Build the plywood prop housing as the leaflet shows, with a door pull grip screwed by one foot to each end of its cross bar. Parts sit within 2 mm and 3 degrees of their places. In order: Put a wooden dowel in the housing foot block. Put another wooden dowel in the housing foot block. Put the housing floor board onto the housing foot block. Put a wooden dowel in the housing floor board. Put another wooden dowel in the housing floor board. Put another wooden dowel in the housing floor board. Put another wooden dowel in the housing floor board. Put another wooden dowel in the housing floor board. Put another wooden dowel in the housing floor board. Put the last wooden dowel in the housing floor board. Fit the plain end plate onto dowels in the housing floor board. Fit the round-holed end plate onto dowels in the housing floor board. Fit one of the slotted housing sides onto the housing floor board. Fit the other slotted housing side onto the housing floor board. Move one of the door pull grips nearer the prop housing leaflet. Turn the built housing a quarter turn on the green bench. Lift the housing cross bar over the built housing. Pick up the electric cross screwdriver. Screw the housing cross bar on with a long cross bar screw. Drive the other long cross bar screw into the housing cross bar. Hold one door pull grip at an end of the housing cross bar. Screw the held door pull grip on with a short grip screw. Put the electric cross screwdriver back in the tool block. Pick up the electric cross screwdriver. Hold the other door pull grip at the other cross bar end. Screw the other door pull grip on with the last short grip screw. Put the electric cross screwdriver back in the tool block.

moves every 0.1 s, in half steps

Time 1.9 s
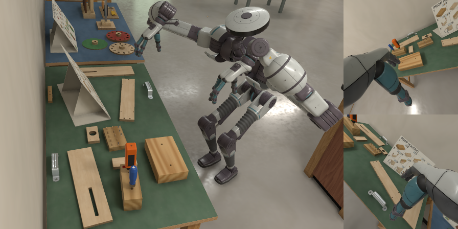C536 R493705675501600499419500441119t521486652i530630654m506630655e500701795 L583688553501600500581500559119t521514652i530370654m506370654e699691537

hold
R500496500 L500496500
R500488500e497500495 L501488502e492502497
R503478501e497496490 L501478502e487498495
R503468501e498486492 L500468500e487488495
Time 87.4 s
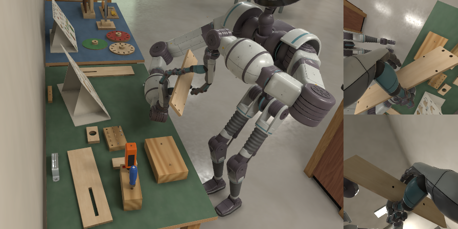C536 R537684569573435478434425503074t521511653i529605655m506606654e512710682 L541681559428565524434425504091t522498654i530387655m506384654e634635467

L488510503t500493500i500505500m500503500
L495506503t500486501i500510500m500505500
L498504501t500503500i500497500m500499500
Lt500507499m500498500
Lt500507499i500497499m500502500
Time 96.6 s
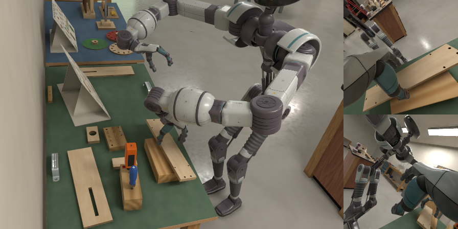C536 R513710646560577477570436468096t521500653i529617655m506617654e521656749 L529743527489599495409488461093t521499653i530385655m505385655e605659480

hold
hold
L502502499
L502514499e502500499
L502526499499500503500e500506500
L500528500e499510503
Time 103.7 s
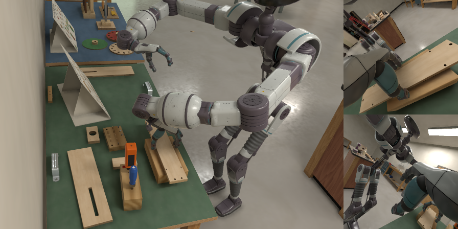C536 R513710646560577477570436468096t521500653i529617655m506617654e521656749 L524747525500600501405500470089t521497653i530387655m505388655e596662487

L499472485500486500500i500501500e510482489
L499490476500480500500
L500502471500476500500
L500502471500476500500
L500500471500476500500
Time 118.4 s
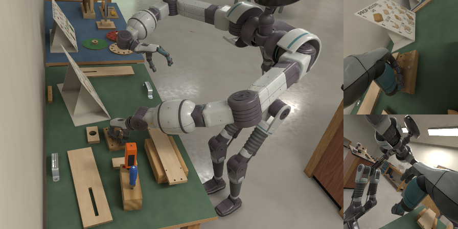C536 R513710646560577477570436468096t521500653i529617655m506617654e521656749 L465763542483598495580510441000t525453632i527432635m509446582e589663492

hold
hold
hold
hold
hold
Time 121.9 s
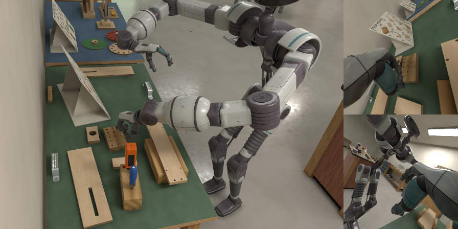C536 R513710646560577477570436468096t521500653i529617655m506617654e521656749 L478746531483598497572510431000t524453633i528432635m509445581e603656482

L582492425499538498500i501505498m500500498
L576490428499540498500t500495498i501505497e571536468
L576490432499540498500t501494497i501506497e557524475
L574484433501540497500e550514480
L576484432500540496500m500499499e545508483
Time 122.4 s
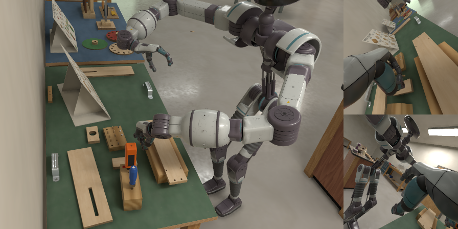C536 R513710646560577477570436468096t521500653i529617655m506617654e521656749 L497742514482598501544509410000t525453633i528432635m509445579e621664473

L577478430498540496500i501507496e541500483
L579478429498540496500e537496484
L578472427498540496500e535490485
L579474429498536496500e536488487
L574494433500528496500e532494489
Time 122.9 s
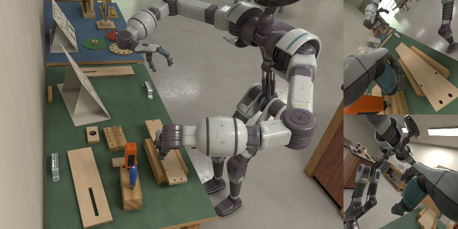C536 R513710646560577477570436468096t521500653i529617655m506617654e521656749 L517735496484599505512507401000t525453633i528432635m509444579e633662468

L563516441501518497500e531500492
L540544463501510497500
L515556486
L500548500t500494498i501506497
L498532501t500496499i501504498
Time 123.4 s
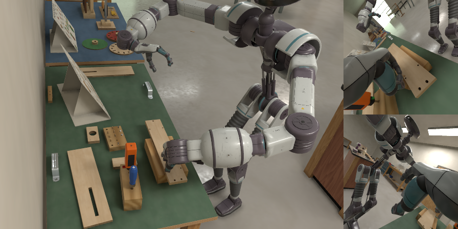C536 R513710646560577477570436468096t521500653i529617655m506617654e521656749 L524746490485599507506508400000t524452633i528432635m509444579e636666468

L500514500t500498499i501503498m500501501
L502508499m500501502
Li500503498
Lm500500502
hold
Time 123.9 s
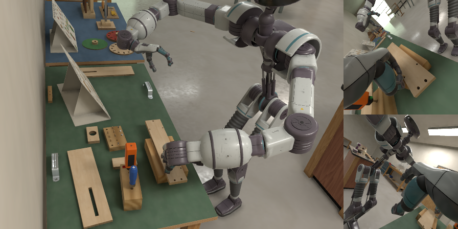C536 R513710646560577477570436468096t521500653i529617655m506617654e521656749 L524747489485599507506508400000t524453633i528433635m509445581e636667468

hold
L501500502499498507500
L503500501499498516500
L506500499498498523500t500497499
L505498497500498529500i501503498e557504488
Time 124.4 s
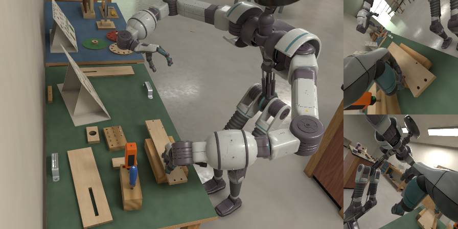C536 R513710646560577477570436468096t521500653i529617655m506617654e521656749 L524747490474596505506507400000t524453633i527432635m509445581e642668467

L504498500501498530500t501496498i501504498m500500499
L507500501500498531500t501495498m500500498
L505502502500496533500i501505498
L504500500500496533500t501494497i501506497
L504502500500498531500i501507496m500500499
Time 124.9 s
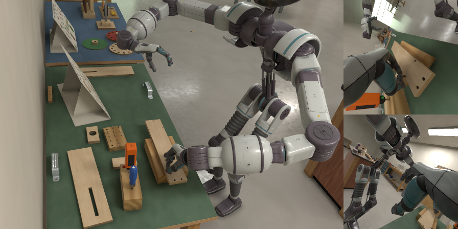C536 R513710646560577477570436468096t521500653i529617655m506617654e521656749 L524746490448585504507509401000t525452633i528432636m509445579e656672465

L504500500500498531500
L504504500500498533500t501493497
L504504500500498531500e546522504
L504502498500496527500
L503500501501498524500t500494498i501506497
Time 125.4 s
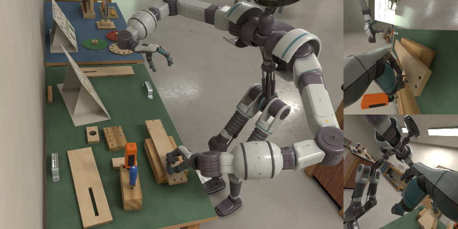C536 R513710646560577477570436468096t521500653i529617655m506617654e521656749 L524746490428569502507510401000t525452633i527432636m509445579e668677466

L503502501502498517500t500495498
L502502499501500511500
L500500500t500497498i501504497
Li501504498m500500501
L499500503501500502500m500500502
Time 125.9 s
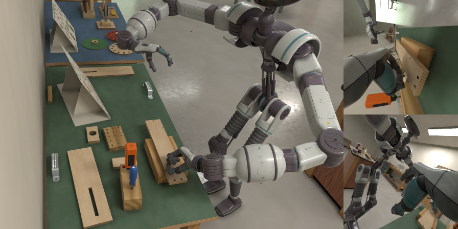C536 R513710646560577477570436468096t521500653i529617655m506617654e521656749 L524746490424564502506511401000t524452633i528432636m509445579e672680467

hold
Lt500497499
hold
hold
L500502500502500499500
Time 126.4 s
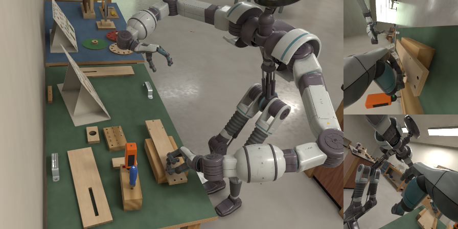C536 R513710646560577477570436468096t521500653i529617655m506617654e521656749 L524746490423564503506511401000t524453633i528433636m509445581e672680467

L500502500504500500500
L500502500506500499500
L500504500507500501500
L499502498507500501500
L501502497506500499500
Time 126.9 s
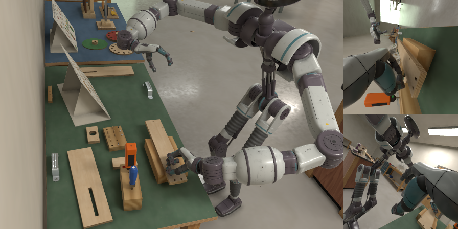C536 R513710646560577477570436468096t521500653i529617655m506617654e521656749 L524747490423564506506516402000t524453633i528433636m509445581e671682468

L500502500504500500500e503514505
Le503518507
L500506500503498501500
hold
L500504500
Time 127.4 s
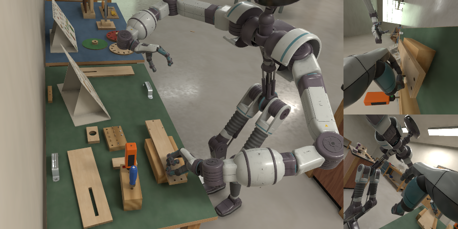C536 R513710646560577477570436468096t521500653i529617655m506617654e521656749 L524747490423563507506519402000t524452633i528433636m509445581e672685469

L500502500
hold
Lt502496498i501504497
hold
Li501505497m500500499
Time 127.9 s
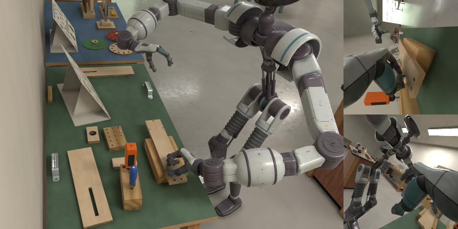C536 R513710646560577477570436468096t521500653i529617655m506617654e521656749 L524747490423563507507519402000t524452633i528432636m509445581e672685469

Lt501495498
L500500500i501506497m500500498
L502498499t501494497i501507496
hold
L500500500500502500500t501493497
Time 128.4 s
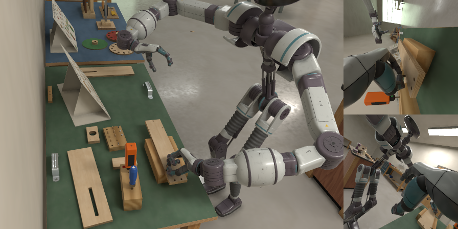C536 R513710646560577477570436468096t521500653i529617655m506617654e521656749 L525747490423563507506519402000t524452633i528433636m509445579e672685469

L500504500
hold
L500504500
hold
hold
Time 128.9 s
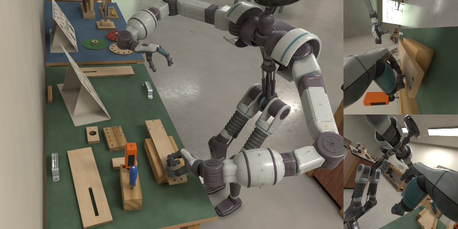C536 R513710646560577477570436468096t521500653i529617655m506617654e521656749 L525748490423563508506519402000t524452633i528433636m509445579e672685469

hold
L501504502
L501506502
L501506502
L501506502
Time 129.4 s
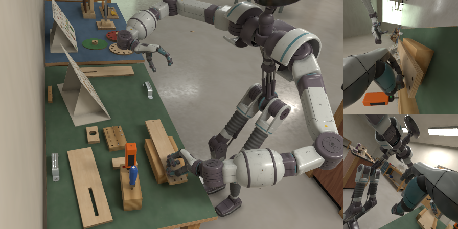C536 R513710646560577477570436468096t521500653i529617655m506617654e521656749 L525748490423563508506519402000t524452633i528432636m509445579e672686469

L501508502
L501510502
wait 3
Lt503490495i502511493
Lt504487494i503513492
L501508502i503514491
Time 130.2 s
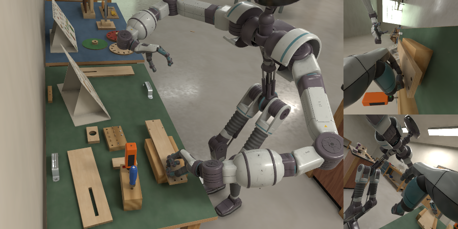C536 R513710646560577477570436468096t521500653i529617655m506617654e521656749 L525749490423563508506519402000t524452633i528432636m509445579e672686469

L502510504
L502512504
L500512504e500512504
L499514503e501518506
L499514503e501518506
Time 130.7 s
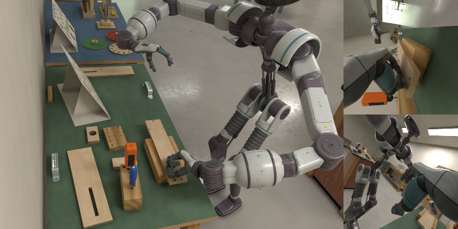C536 R513710646560577477570436468096t521500653i529617655m506617654e521656749 L525750490423563508506519402000t522452633i528432636m509445579e672688470

L500514504e500514504
Le502508504
hold
hold
L501506502
L500500500t504490496i502511493
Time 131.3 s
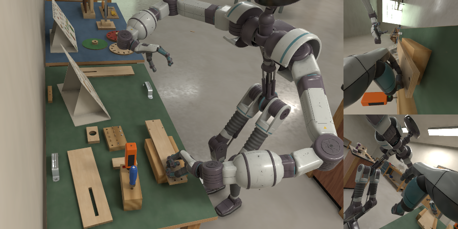C536 R513710646560577477570436468096t521500653i529617655m506617654e521656749 L525750490423563508506519402000t522452633i527432636m509445579e672689470

Lt502497499i501504498
Lt500501500i500499500
hold
Lt500502500i500498500
L500498500t500502500
Lt500504500i500496500
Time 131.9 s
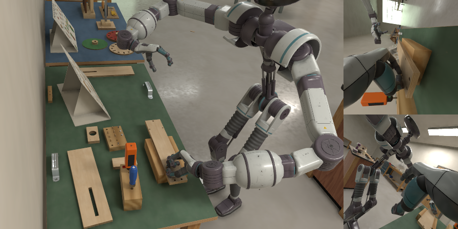C536 R513710646560577477570436468096t521500653i529617655m506617654e521656749 L525750490423563508506519402000t522453633i527431636m509445579e672689470

Lt501507500i499493499m500501505
Lm500500507
Lm500500507
Lt501501500m500500508
Lm500500507
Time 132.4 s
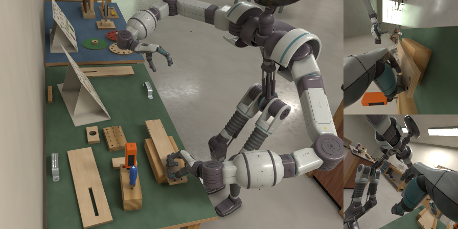C536 R513710646560577477570436468096t521500653i529617655m506617654e521656749 L525750490423563508506519402005t523460633i527424636m509445586e672689470

Lm500501506
L506496499m500500503
L513490498
L517480498
L515474499
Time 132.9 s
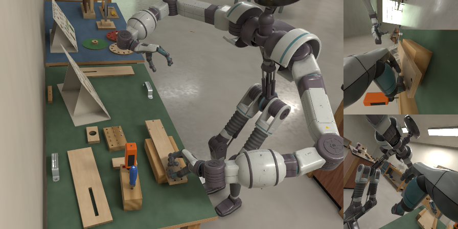C536 R513710646560577477570436468096t521500653i529617655m506617654e521656749 L526748490423563508506519402005t524460633i527424636m509446593e674687470

L513468498
L511466499
L506472499
L504482500
L502490499500500500500
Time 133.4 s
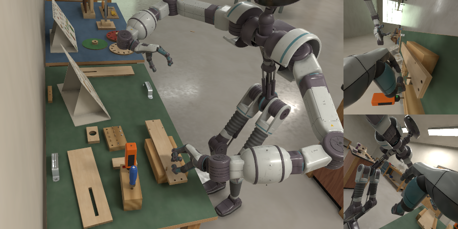C536 R513710646560577477570436468096t521500653i529617655m506617654e521656749 L529740490423563508506519402005t524460633i527424636m509446593e678684469

L502494499
hold
hold
hold
L487488511503494496500e491488495
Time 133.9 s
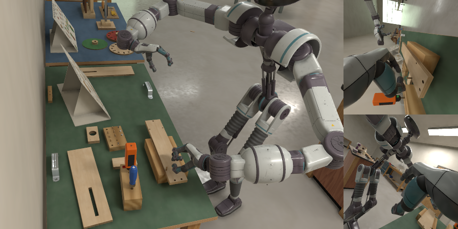C536 R513710646560577477570436468096t521500653i529617655m506617654e521656749 L529740490423563508506519402005t524460633i527424636m509446593e678684469

L471472523505488491500
L452456539506480486500
L437452550508476480500
L427452560512472479500e434460487
L419458563512472479500e419452488
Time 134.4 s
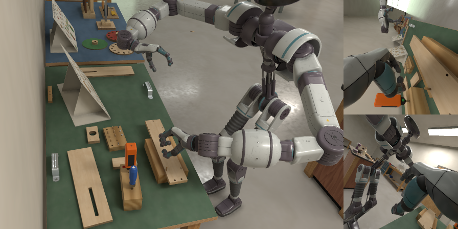C536 R513710646560577477570436468096t521500653i529617655m506617654e521656749 L515729501433574498529524407005t524460633i527424636m509446593e668677466

L416472565510472480500e405452492
L413480568508474480500e397452498
L411490569509474482500e389448504
L410496567509476482500e386448512
L410510567509476482500e382450521
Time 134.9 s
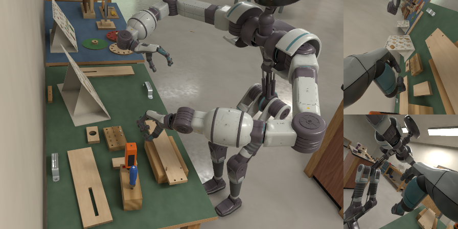C536 R513710646560577477570436468096t521500653i529617655m506617654e521656749 L495727516447584492551524417005t524460633i527424636m509446593e641664466

L410514567507476483500e381454529
L412522567508478485500e382466537
L414528566508478485500e388484545
L414532561507478483500e392498552
L418540560507476483500e395510559
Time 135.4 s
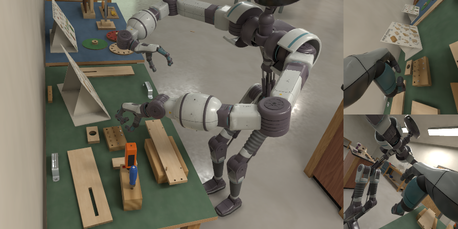C536 R513710646560577477570436468096t521500653i529617655m506617654e521656749 L471734534464593490571520433005t524460633i527424636m509446593e611657476

L421552558507474483500e401522563
L424558554507474483500e409528568
L438568546508474480500e419536568
L451570532508474480500e434536561
L473568517506480486500e459536544
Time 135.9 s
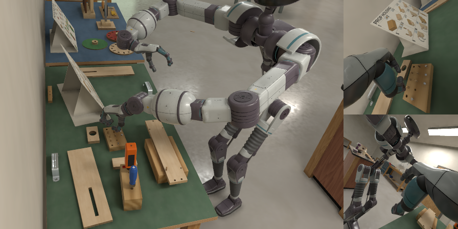C536 R513710646560577477570436468096t521500653i529617655m506617654e521656749 L456749546483598492587511452005t524460633i527424636m509446593e589664493

L490560507504488494500e479532526
L497540499
L502530499
L499516498
L500508500
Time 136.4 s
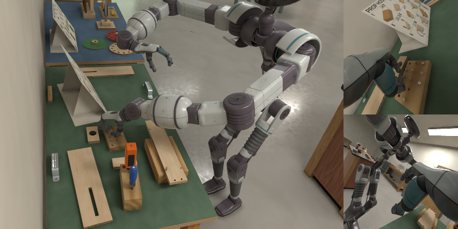C536 R513710646560577477570436468096t521500653i529617655m506617654e521656749 L455757546484598493589511455005t524460633i527424636m509446593e586670497

L500504500
hold
hold
hold
L500512500499498498500
L501524502
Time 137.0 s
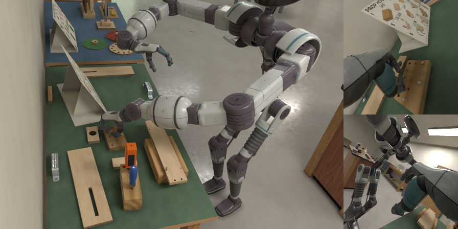C536 R513710646560577477570436468096t521500653i529617655m506617654e521656749 L455759546485598492589510455005t524460633i527424636m509446593e586670497

L501528502
L499518498
L499510498
L500508500
hold
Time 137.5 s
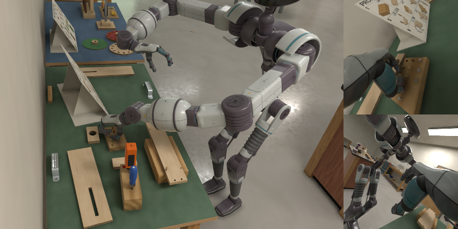C536 R513710646560577477570436468096t521500653i529617655m506617654e521656749 L455763546485599492589510456005t524460633i527424636m509446593e586673498

hold
Lt500499501i500502500
Lt500496501i500505500
Lt500496500
Lt500496500i501505500
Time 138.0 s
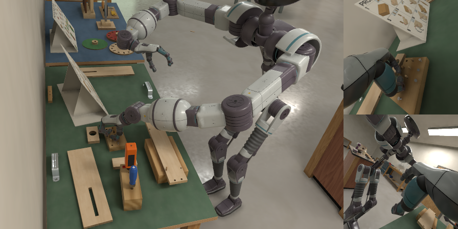C536 R513710646560577477570436468096t521500653i529617655m506617654e521656749 L455763546485599492589510456000t524457633i527427636m509446593e586673498

Lt500497500i501505500
Lt500497500i501505500
Lt500501500i500501500
Lt501499498i500502498m500500499
Lt501497497i500503497m500501496
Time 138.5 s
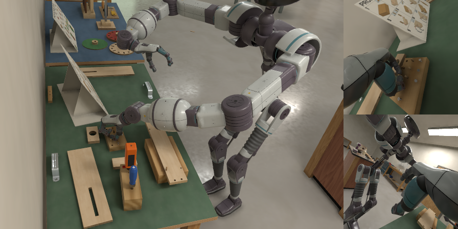C536 R513710646560577477570436468096t521500653i529617655m506617654e521656749 L455763546485599492589510456000t524456634i527431636m509446593e586673499

L500502500t501495497i501504497
Lm500500496
Li501504499m500500496
Lt500497500i500502500m500500496
Lt500499500i500501500m500500496
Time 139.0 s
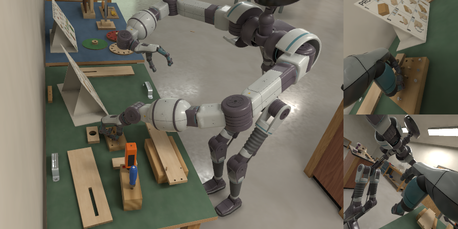C536 R513710646560577477570436468096t521500653i529617655m506617654e521656749 L455763546485599492589510456000t524455632i528431635m509446586e586673499

Lm500500497
Lm500499498
hold
hold
hold
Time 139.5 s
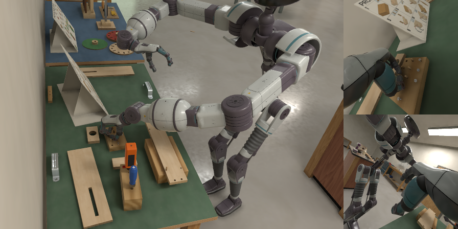C536 R513710646560577477570436468096t521500653i529617655m506617654e521656749 L455763546485599492589510456000t524455633i528431635m509445583e586673499

hold
hold
L500488500
L500474500
L500460500
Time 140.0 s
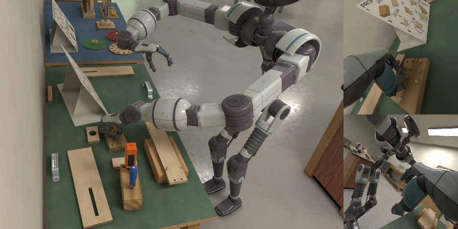C536 R513710646560577477570436468096t521500653i529617655m506617654e521656749 L455761546485599492589510456000t524455633i528431635m509445583e586672498

L502454499e503470488
L511438490e513458476
L525426477500504500500e529454464
L548434457500512500500t501497499i500502499m500500501e553462448
L571454439500522500500i500503499m500500499e571476439
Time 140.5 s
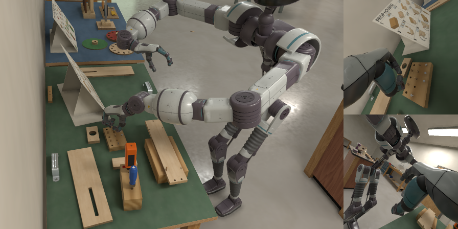C536 R513710646560577477570436468096t521500653i529617655m506617654e521656749 L460745542484598492587510453000t524455633i528431635m509445583e592662490

L581472428501530497500t501496499
L580476426501536497500i501504499m500499497
L578484431501540497500t501496498i501504498m500499497
L575488435501540497500t501495498i501505498e568524465
L572488437501540497500m500500498e558518472
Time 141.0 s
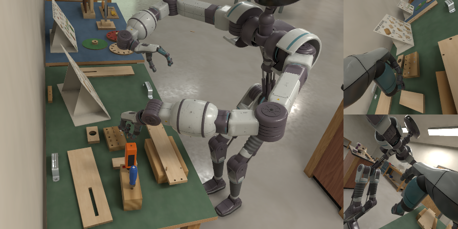C536 R513710646560577477570436468096t521500653i529617655m506617654e521656749 L480739525482598496569510428000t524454633i528432635m509444580e612665477

L569488436501540497500
L570490438501540497500
L569488436498538496500
L570490438498538496500e533500486
L570490438500540496500e528496489
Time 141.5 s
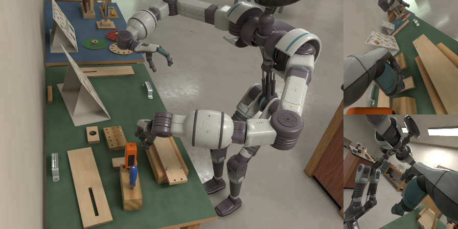C536 R513710646560577477570436468096t521500653i529617655m506617654e521656749 L496736510482598500544508411000t524454633i528432635m509444579e625668472

L569490436501540497500e526494490
L571490435499540498500e524494491
L574490433498538496500e524492491
L576492432498538496500e520492490
L579496429500538496500e523492491
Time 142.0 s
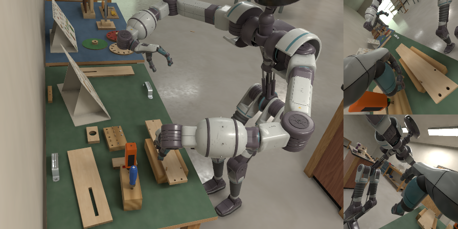C536 R513710646560577477570436468096t521500653i529617655m506617654e521656749 L515733494484599505511507401000t524454633i528432635m509444579e633666469

L579502429500536496500e523494491
L571522435498526496500e525500492
L559544447498514496500e524510495
L535556467e512518501
L514558487e498522505
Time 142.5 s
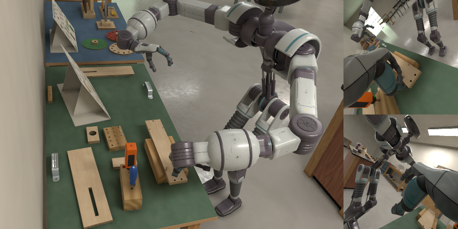C536 R513710646560577477570436468096t521500653i529617655m506617654e521656749 L533739478487599508489507401000t524454633i528432635m509444579e639668467

L500546500t501496498i501504498
L499532503t500498499i500502499m500500501
L498514501m500500503
L500508500
Lm500501503
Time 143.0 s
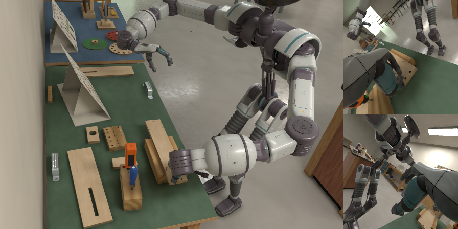C536 R513710646560577477570436468096t521500653i529617655m506617654e521656749 L533747478487599508489507401000t524455633i527431635m509444581e638671468

hold
hold
L502502499
L503504496501502502500
L503504496
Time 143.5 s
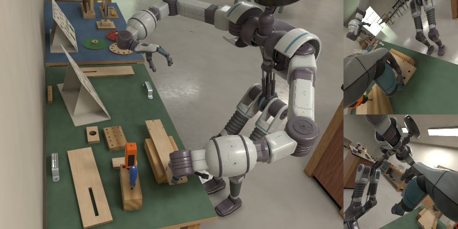C536 R513710646560577477570436468096t521500653i529617655m506617654e521656749 L534748477487599508488507401000t524455633i527431635m509445583e638671468

L502506499
L502506499
L500508500
L500506500
L500506500
